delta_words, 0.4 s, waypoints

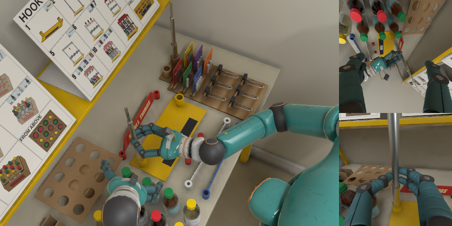R -159 1014 543, -92 22 32, 32 -3 95, 8, tips 0 -13 145, 12 13 146, -12 12 146. L -151 905 376, -6 76 64, -87 -35 34, 126, tips 0 75 145, 12 -74 147, -12 -74 147. Base. Camera 1208, -5 85 53, 100 6 0

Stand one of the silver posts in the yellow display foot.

R right 1 down 14 close 8t500523487i500481492m500482492 L right 0 B500500500
